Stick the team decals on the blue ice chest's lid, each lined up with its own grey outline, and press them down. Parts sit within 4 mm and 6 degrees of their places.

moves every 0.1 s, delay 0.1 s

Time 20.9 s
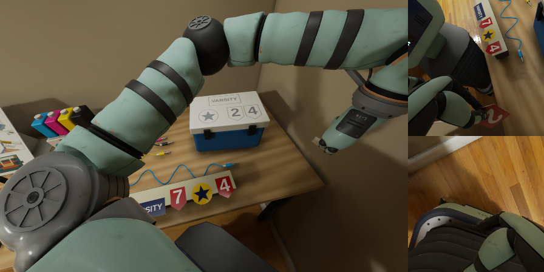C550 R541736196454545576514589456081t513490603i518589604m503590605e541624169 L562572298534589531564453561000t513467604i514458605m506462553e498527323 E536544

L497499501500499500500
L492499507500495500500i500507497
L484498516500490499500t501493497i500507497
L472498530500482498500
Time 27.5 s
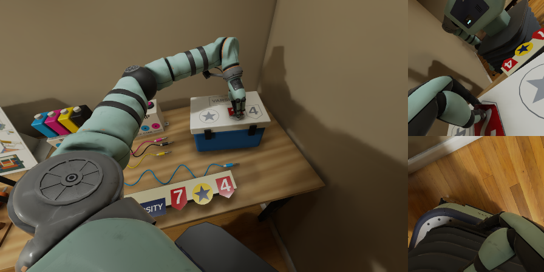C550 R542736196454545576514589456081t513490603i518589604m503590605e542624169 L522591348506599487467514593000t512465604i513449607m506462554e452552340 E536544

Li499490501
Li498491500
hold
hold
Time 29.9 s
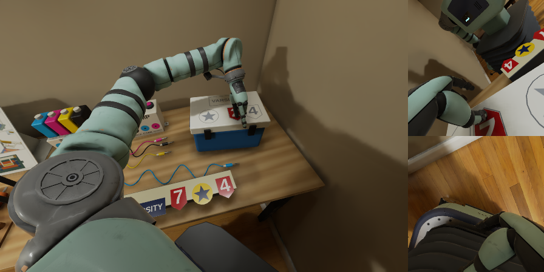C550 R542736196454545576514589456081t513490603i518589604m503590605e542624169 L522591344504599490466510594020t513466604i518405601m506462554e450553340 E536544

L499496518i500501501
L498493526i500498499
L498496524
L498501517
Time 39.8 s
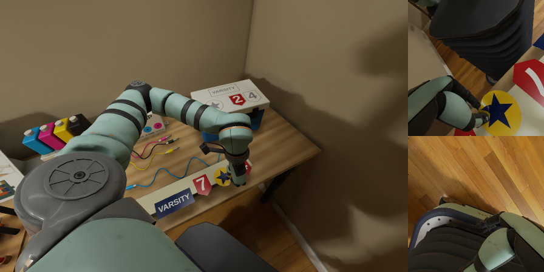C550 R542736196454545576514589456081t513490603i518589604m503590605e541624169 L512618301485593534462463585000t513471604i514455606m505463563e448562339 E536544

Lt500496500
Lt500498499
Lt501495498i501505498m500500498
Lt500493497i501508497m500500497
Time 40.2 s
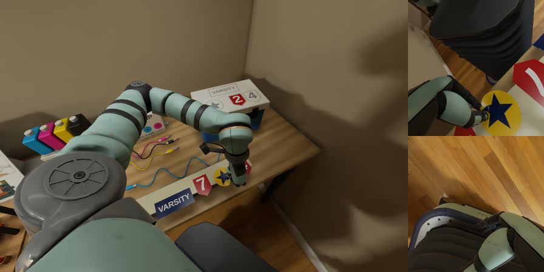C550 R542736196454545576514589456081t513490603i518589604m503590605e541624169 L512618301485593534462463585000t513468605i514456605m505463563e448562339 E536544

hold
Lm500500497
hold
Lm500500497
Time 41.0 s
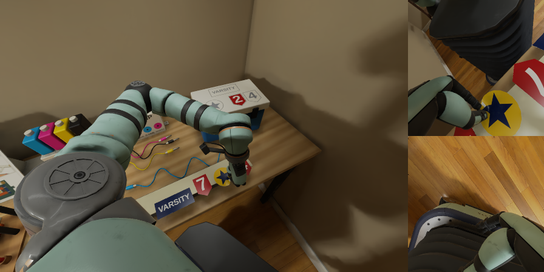C550 R542736196454545576514589456081t513490603i518589604m503590605e541624169 L512618301485593534462463585000t513467604i514457605m505463556e448562339 E536544

L498497503495500498500m500500498
L497497504494500497500
L497497505494500497500
hold
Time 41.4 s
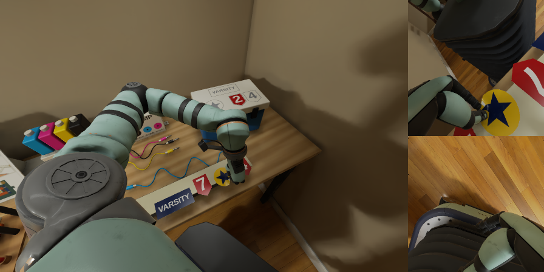C550 R542736196454545576514589456081t513490603i518589604m503590605e541624169 L512618302487595528461469587000t513467604i514457605m506463554e444563338 E536544

L499497502t501496499m500499499
L499495502502500501500
L499491502505500502500
L498487501509500504500t500495498
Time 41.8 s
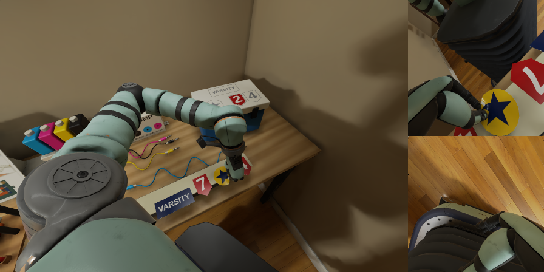C550 R542736196454545576514589456081t513490603i518589604m503590605e541624169 L512616303488595527461470587000t513467604i514458605m505462553e444561339 E536544

L498483501511500505500
L498477502508500504500
L498473503505500502500
L498470504504500502500
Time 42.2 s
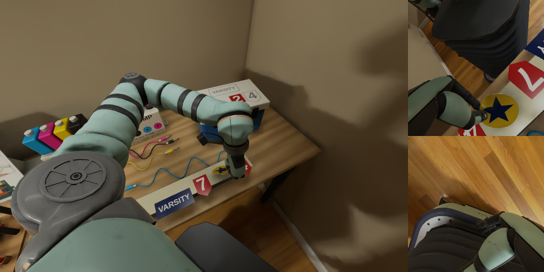C550 R542736196454545576514589456081t513490603i518589604m503590605e541624169 L511608305483590539463457582000t513467604i514458605m505462553e447554340 E536544

L497466504503500502500
L498462502502500501500
L499459501
L499453508
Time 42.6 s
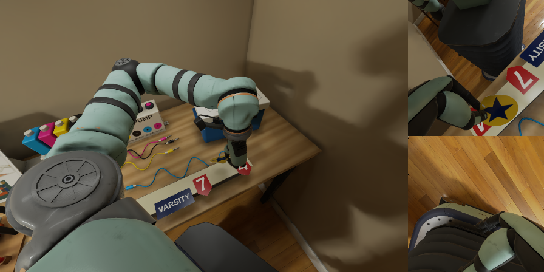C550 R542736196454545576514589456081t513490603i518589604m503590605e541624169 L510593306481588543464453581000t513467604i514458605m505462553e448544340 E536544

L499448519501500500500
L498459537
L496475554501501499500
L495487563502502499500
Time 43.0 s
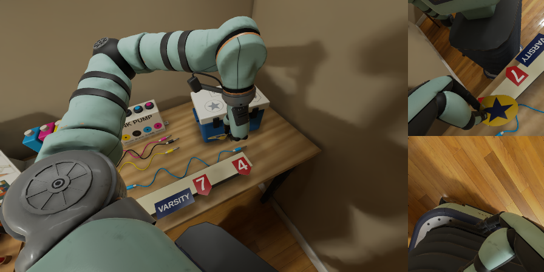C550 R542736196454545576514589456081t513490603i518589604m503590605e541624169 L510576316482588543464453580000t513467604i514458605m505462552e444535339 E536544

L495494566503502499500
L495498566503502498500
L495500565503502498500
L496506555503502499500
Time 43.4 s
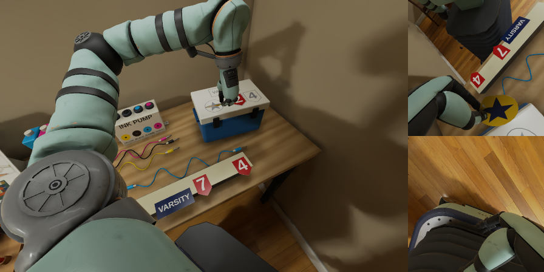C551 R542736196454545576514589456081t513490603i518589604m503590605e541624169 L508572347486588546465453581000t513467604i514458605m505462552e438532337 E536544

L497512542503501499500
L498515524
L498516508
L499510501
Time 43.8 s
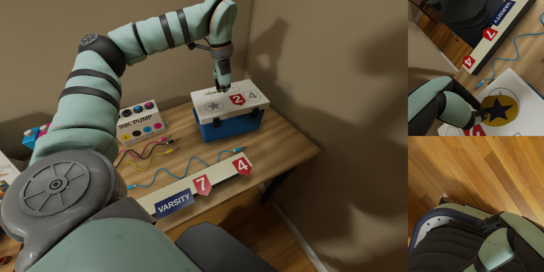C551 R542736196454545576514589456081t513490603i518589604m503590605e541624169 L507576362488587547465452580000t513467604i514458605m505462552e439533337 E536544

L500503499
hold
hold
L501501497501500500500
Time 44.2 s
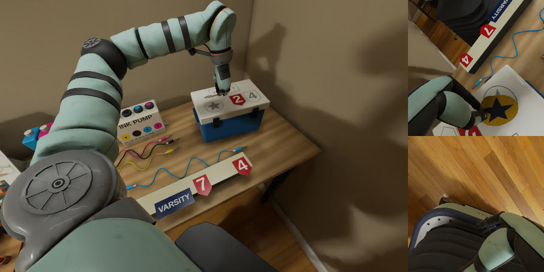C550 R542736196454545576514589456081t513490603i518589604m503590605e541624169 L507579363488587548465451580000t513467604i514458605m505462552e439535338 E536544

L501504496501499500500
L500506497
L500508498
L500509498499500499500
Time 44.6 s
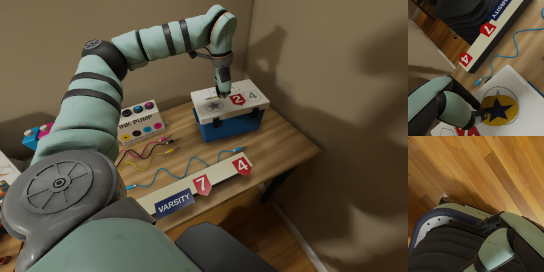C550 R542736196454545576514589456081t513490603i518589604m503590605e541624169 L507581362487586549464450579000t513467604i514458605m505462552e439536338 E536544

L500509498498500499500
L500508498496500499500
L500506498494500498500t501495499
L500503498491500497500
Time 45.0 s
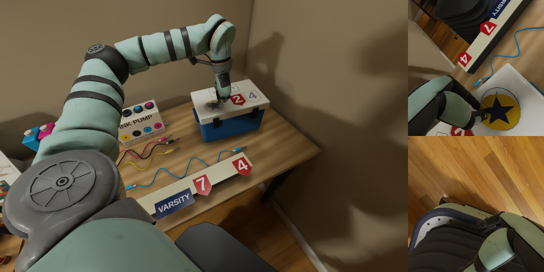C551 R542736196454545576514589456081t513490603i518589604m503590605e541624169 L507586362488588545464453581000t513467604i514458605m505462552e439538338 E536544

L500501498488500497500
L500501500486500497500
L499501501485500496500
L499502501485500495500
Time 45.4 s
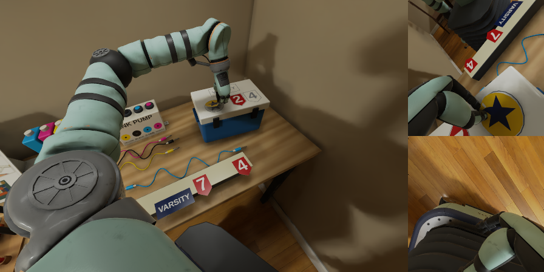C550 R542736196454545576514589456081t513490603i518589604m503590605e541624169 L507588361492595529462470587000t513467604i514458605m505462552e440541339 E536544

L499502501485500496500
L499501502486500497500
L500502502487500496500
L499504502486500496500
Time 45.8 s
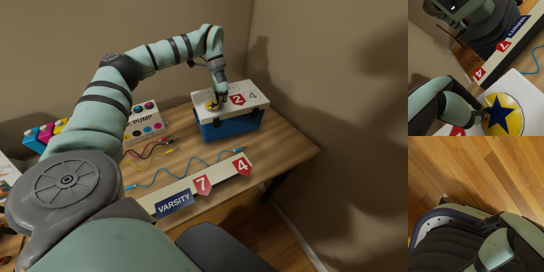C551 R542736196454545576514589456081t513490603i518589604m503590605e542624169 L507589361498600507461493592000t513467604i514458605m505462552e443544339 E536544

L499505502485500496500
L499504500490500498500
hold
hold
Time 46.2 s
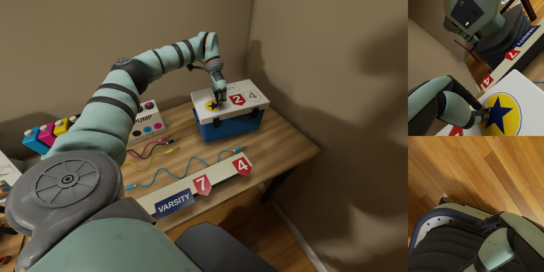C550 R542736196454545576514589456081t513490603i518589604m503590605e541624169 L507591362504599487461514591000t513467604i514459604m505462552e448547340 E536544

hold
L499502499t502492497i501508497
L499503499t503486495i503514494m500501501
Lt503484493i503516492
Lt503484493i503517491
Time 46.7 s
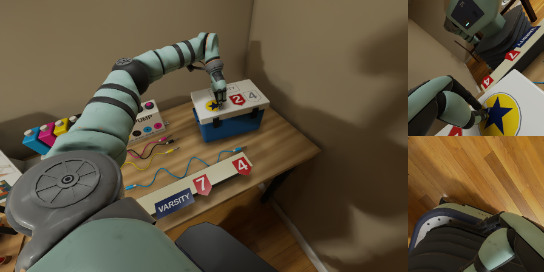C550 R542736196454545576514589456081t513490603i518589604m503590605e541624169 L507591362504599487461514591000t513467604i514459605m506463553e448547340 E536544

hold
Lm500499499
Lt499500500i500502499m500500499
L499502499t499500500i499496501m500501500
Lt500499500i498494501m500501501
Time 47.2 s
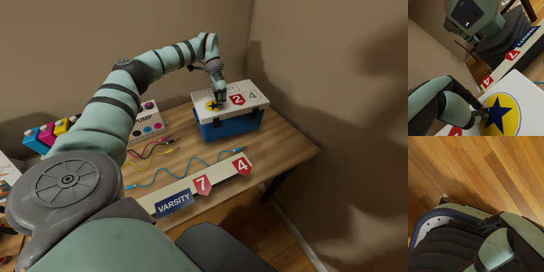C550 R542736196454545576514589456081t513490603i518589604m503590605e541624169 L507591362504599487461514591000t512466603i515457605m506463553e448547340 E536544

Li498490502
Lt501500500i498490502
Li498490502
Li498490501
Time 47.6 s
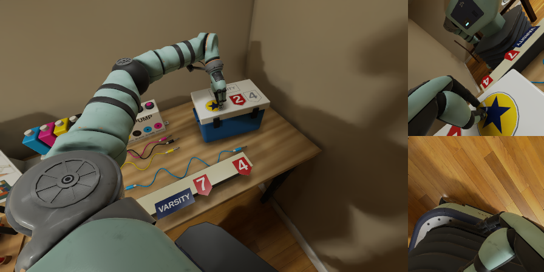C551 R542736196454545576514589456081t513490603i518589604m503590605e542624169 L507591362504599487461513591000t512464603i513449607m506463554e448547340 E536544

Li498490501
Li499490501
Li499490501
Li499490500
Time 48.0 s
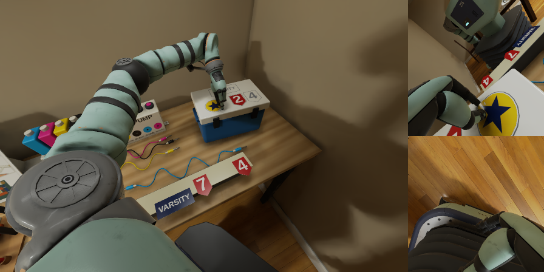C551 R542736196454545576514589456081t513490603i518589604m503590605e542624169 L507591362504599487461513591002t512465603i512439608m506463554e448547340 E536544

Li498490499
Li499490499
Li499491498
L500498498i499491498
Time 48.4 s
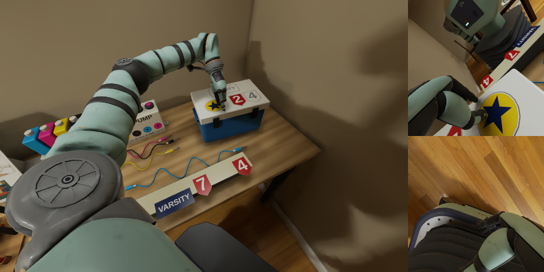C550 R542736196454545576514589456081t513490603i518589604m503590605e541624169 L507591362504599487461514591008t513465603i510427607m506463554e448547340 E536544

L500496499i499491498
L500496502502500500500
L500498505504500499500i503492499
L500503504i505493499
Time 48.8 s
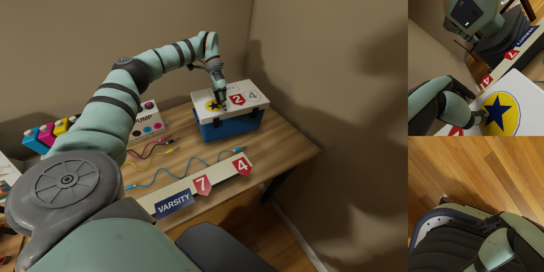C551 R542736196454545576514589456081t513490603i518589604m503590605e541624169 L507591363504599489461511591012t513466603i510419606m506463554e448547340 E536544

L500506500i505493499
L500504499501500500500i505493498
L501503497i503494498
L503499489i502494498
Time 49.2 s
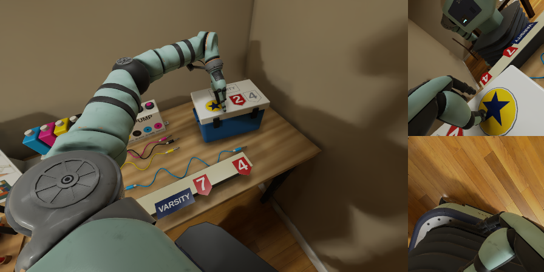C550 R542736196454545576514589456081t513490603i518589604m503590605e542624169 L507592364505599491461510592015t513465603i516413605m506463554e448547340 E536544

L504495482i501494498
L503499486i500494498
L501505494i500496498
L500505498i501497499
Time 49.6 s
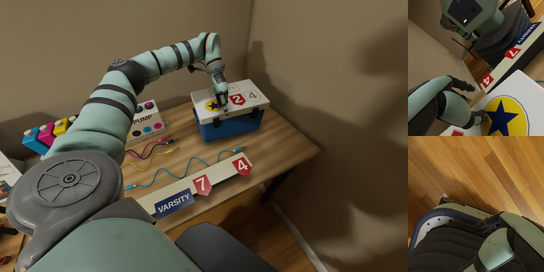C550 R542736196454545576514589456081t513490603i518589604m503590605e541624169 L509591359505600491461510592018t513466603i517407603m506463554e445548340 E536544

L498504498
L491499495
L484495492
L487499494
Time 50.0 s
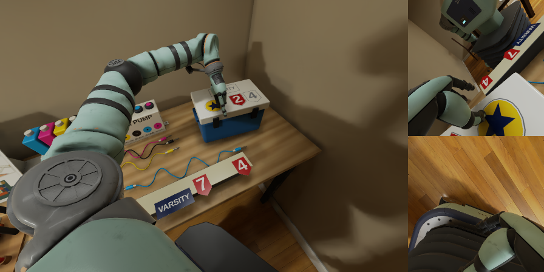C551 R542736196454545576514589456081t513490603i518589604m503590605e541624169 L506591358504600491461510592019t512465603i518405602m506463554e443547339 E536544

L494505497
L499505498
L500503500
L498499510
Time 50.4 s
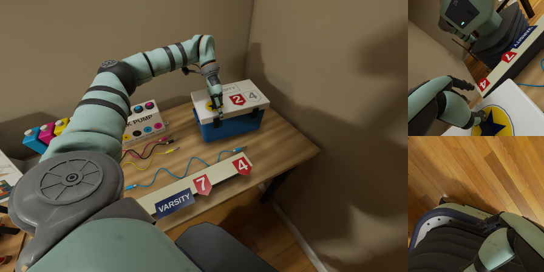C550 R542736196454545576514589456081t513490603i518589604m503590605e542624169 L504592358505600491461510592018t512465603i518405602m506463554e440547339 E536544

L496495518
L497498513
L498505504
L499505499
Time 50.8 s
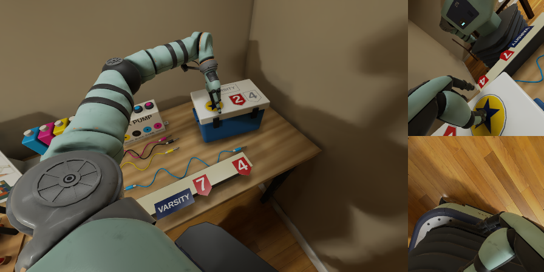C551 R542736196454545576514589456081t513490603i518589604m503590605e541624169 L502592363505599491461511592018t513464603i518405602m506463554e443547339 E536544

L499503496
L494498486
L488495477
L490499482
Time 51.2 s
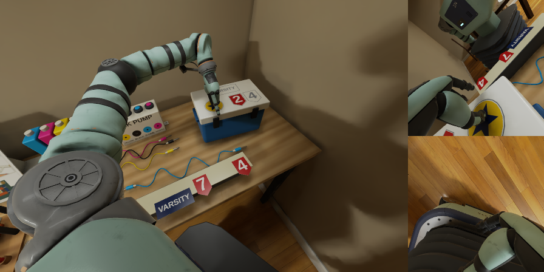C551 R542736196454545576514589456081t513490603i518589604m503590605e541624169 L500591359504600491461510592019t512465603i518405602m506463554e440547339 E536544

L495505492
L500504497
L500503500
L497499509
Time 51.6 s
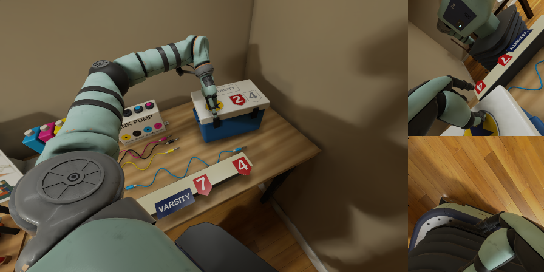C550 R542736196454545576514589456081t513490603i518589604m503590605e542624169 L499592357505600491461510592018t512465603i518405602m506463554e435547338 E536544

L494495516
L495498512
L498505503
L499505499
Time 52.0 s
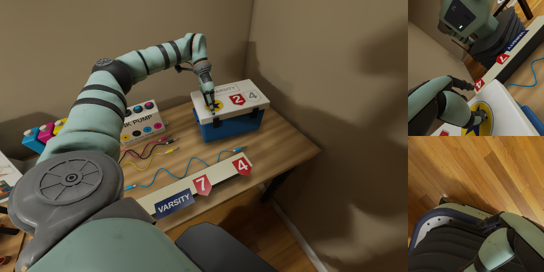C551 R542736196454545576514589456081t513490603i518589604m503590605e541624169 L497592362505599491461510592018t513465603i518405602m506463554e437546338 E536544

L500503500
L499499508
L498495516
L499498512
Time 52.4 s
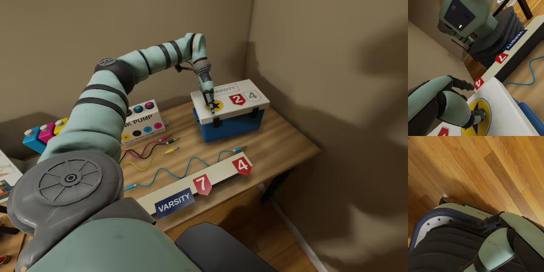C551 R542736196454545576514589456081t513490603i518589604m503590605e542624169 L496591365504599490461511592018t513465603i518405602m506463554e440546339 E536544

L500505503
L500504498
L501503498
L510499501
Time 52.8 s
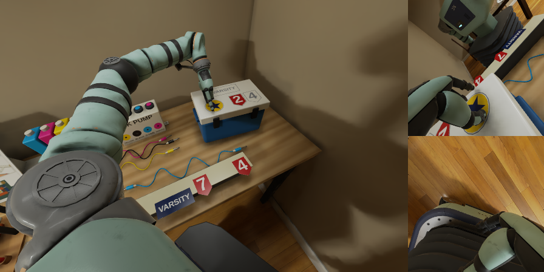C550 R542736196454545576514589456081t513490603i518589604m503590605e542624170 L496592367505599491461510592019t513465603i518405602m506463554e442546340 E536544

L518495504
L514499503
L505504500
L499504498
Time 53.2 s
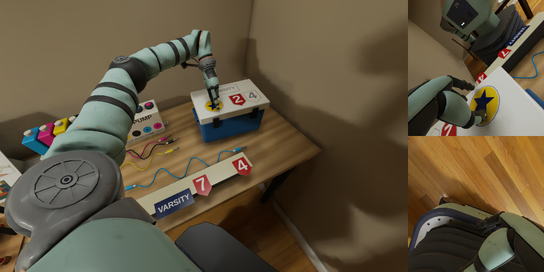C551 R542736196454545576514589456081t513490603i518589604m503590605e541624169 L501591368504599491461510592019t514465603i518405602m506463554e447546340 E536544

L500503498
L510499500
L518495502
L514499501
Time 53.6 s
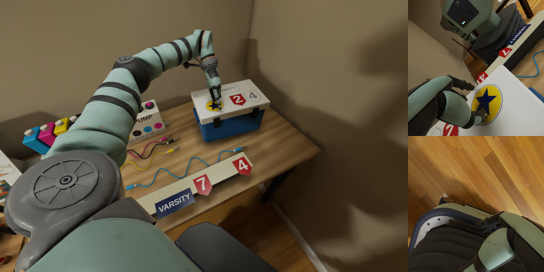C551 R542736196454545576514589456081t513490603i518589604m503590605e542624169 L504591369504599491461510592019t513466603i518405602m506463554e449546340 E536544

L505505499
L499504498
hold
L500499499
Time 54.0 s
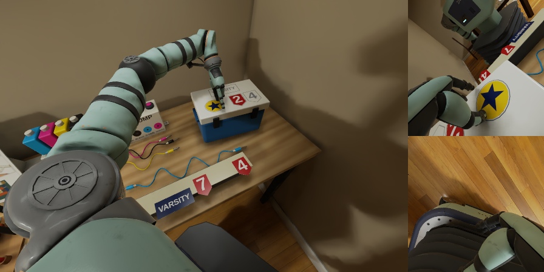C550 R542736196454545576514589456081t513490603i518589604m503590605e542624169 L506592369505600491461510592019t512465603i518405602m506463554e453547341 E536544

L500493499
L500484499t501500500
L499479498
L499484497
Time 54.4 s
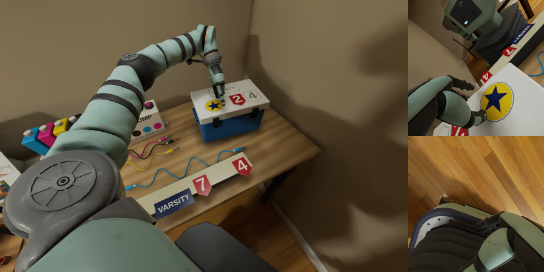C551 R542736196454545576514589456081t513490603i518589604m503590605e541624169 L506587369504599491461510592019t513466603i518405602m506463554e452545340 E536544

hold
hold
hold
L500489499t500520502i495511504m500500509
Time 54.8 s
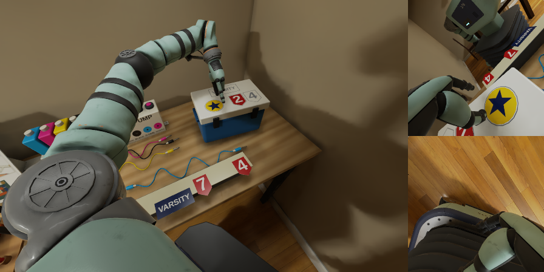C551 R542736196454545576514589456081t513490603i518589604m503590605e541624169 L506585369504599491461510592019t513465603i518405602m506463554e452543340 E536544

L501478496i495517504
L505470482504500502500i496515503
L510468465508500504500i499510500
L516478449511499505500i500505498
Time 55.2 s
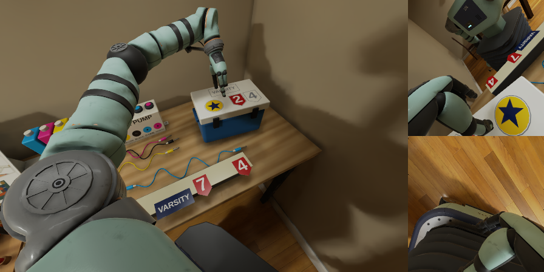C551 R542736196454545576514589456081t513490603i518589604m503590605e541624169 L508574362501600497461503592028t513484605i513424607m506463562e447538339 E536544

L520491438513499506500
L522498433514500506500i500506499
L522500432515500506500
L522503432515499506500i500505500
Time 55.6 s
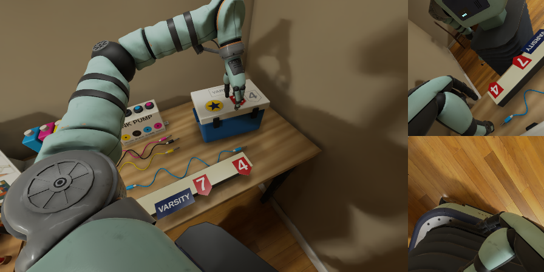C550 R542736196454545576514589456081t513490603i518589604m503590605e542624169 L516572339493598516461482590026t513485605i513430605m506463563e443537339 E536544

L521509433514499506500i500505500
L519520438513500506500t500498499i500502500
L517533446511500505500t500491498i500508499m500500498
L511548464507500503500t500498500i500502500m499500500
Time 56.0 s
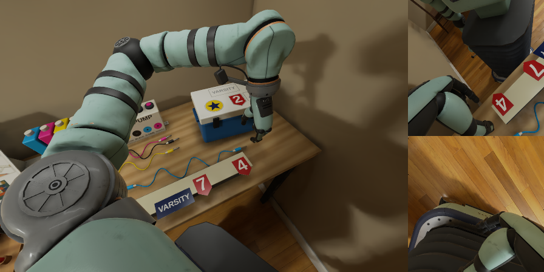C550 R542736196454545576514589456081t513490603i518589604m503590605e541624169 L525581310482590539463457582020t513482604i513436605m506463562e460538340 E536544

L505558483503500501500t499503500
L500558494m500500501
L499550497t500503500
L499535498
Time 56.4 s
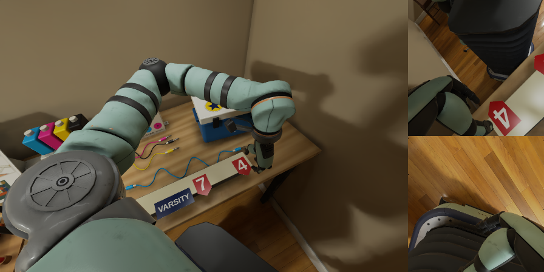C550 R542736196454545576514589456081t513490603i518589604m503590605e541624169 L526603305481589542464454581022t512484604i513437605m505463562e464548339 E536544

L499521499i499500500
L499509499
hold
hold
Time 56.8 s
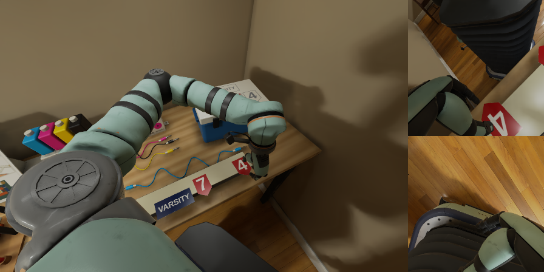C550 R542736196454545576514589456081t513490603i518589604m503590605e541624169 L526612305481589542464454581022t513485604i512437605m505463562e464555339 E536544

L500506500
L500514500
L499515500
L499512500
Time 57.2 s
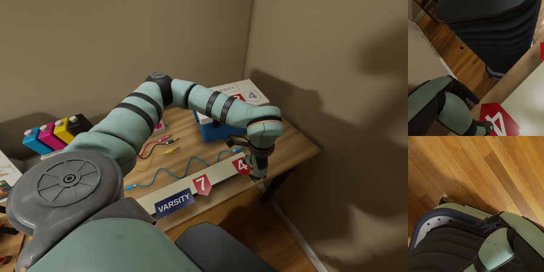C550 R542736196454545576514589456081t513490603i518589604m503590605e541624169 L527616306481589541464454581022t513485604i512437605m505463562e464557339 E536544

L498509501
L498505502
L497502505500499499500
L496500508
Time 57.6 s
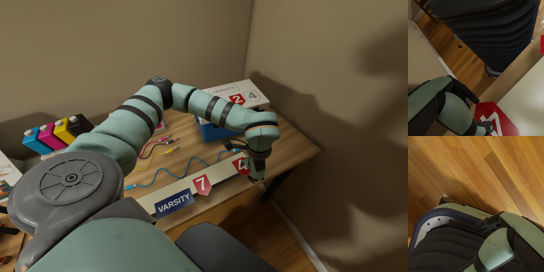C550 R542736196454545576514589456081t513490603i518589604m503590605e541624169 L526620307482589541463455581022t513485604i512437605m505463562e463560339 E536544

L495498507500500500500
L496497506
L498498503
hold
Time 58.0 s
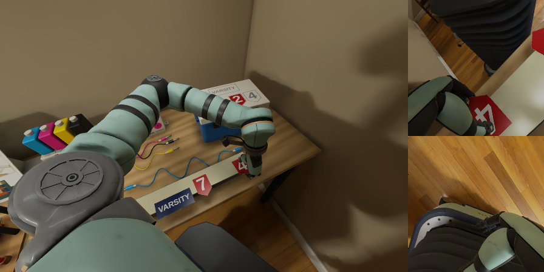C550 R542736196454545576514589456081t513490603i518589604m503590605e541624169 L525620310482589541463455581022t513485604i512437605m505463562e461559339 E536544

hold
hold
L500498497t500495500i500505500
L501498495499500499500
